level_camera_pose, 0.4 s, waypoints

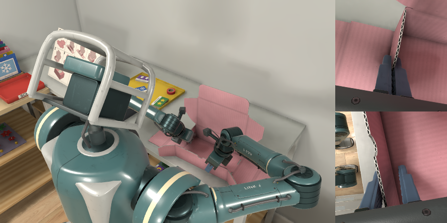R 147 844 769, -26 94 23, 58 -4 81, 24. L 69 847 933, 35 81 47, 81 -1 -59, 2. Base. Camera 882, -1 60 80, 100 2 0
R537711442474594523558496581024 L517712483535581547581499441002 B500500500

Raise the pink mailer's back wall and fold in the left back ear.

R540701440474594523559496581024 L517715483534582546580499441003
